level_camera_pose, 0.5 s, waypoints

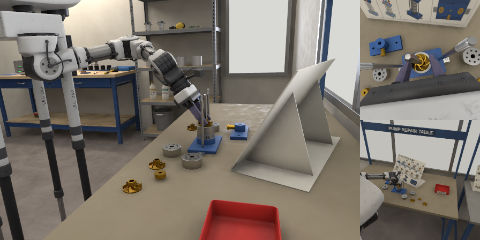R 72 234 839, 55 82 -16, -28 0 -96, 46. Base. Camera 322, -1 26 96, 100 5 0
R518558460555582484472500404046 B500500500

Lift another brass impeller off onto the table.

R518548460555582483472500404034
